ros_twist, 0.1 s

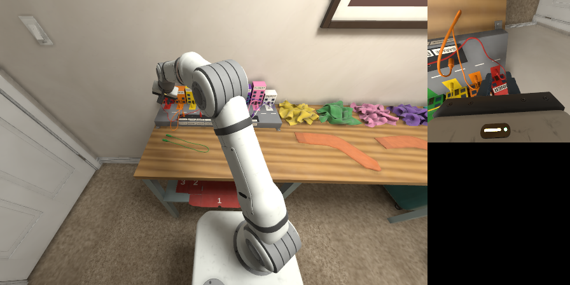R 666 428 142, 40 37 -84, -8 93 37, 30. Base. Camera 1 151 578, 65 1 -76, 2 -100 0

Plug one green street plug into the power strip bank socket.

twist: {linear: {x: -0.093, y: -0.036, z: 0.002}, angular: {x: 0.82, y: 0.76, z: -0.67}}
gripper: {position: 0.030}
cmd_vel: {linear: {x: 0.000, y: 0.000}, angular: {z: 0.00}}
